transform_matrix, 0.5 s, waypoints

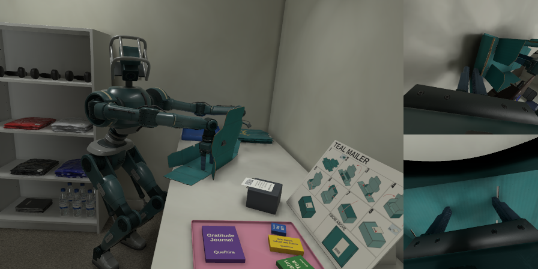R 546 13 15, 2 0 -100, 7 -100 0, 94. L 527 327 63, -2 -56 -83, -2 -83 56, 9. Base. Camera 1108 -1131 502, -45 85 -25, 87 48 7
right matrix: 0.997 0.070 0.018 0.546 0.071 -0.998 -0.001 0.013 0.018 0.002 -1.000 0.015; gripper: 0.094
left matrix: 1.000 -0.020 -0.017 0.527 -0.026 -0.825 -0.564 0.327 -0.003 0.564 -0.826 0.063; gripper: 0.009
base: 0.000 0.000 0.000

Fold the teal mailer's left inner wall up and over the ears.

right matrix: 0.996 0.083 0.013 0.543 0.083 -0.996 -0.020 0.012 0.012 0.021 -1.000 -0.003; gripper: 0.096
left matrix: 1.000 -0.018 -0.019 0.517 -0.026 -0.821 -0.570 0.242 -0.005 0.571 -0.821 0.113; gripper: 0.053
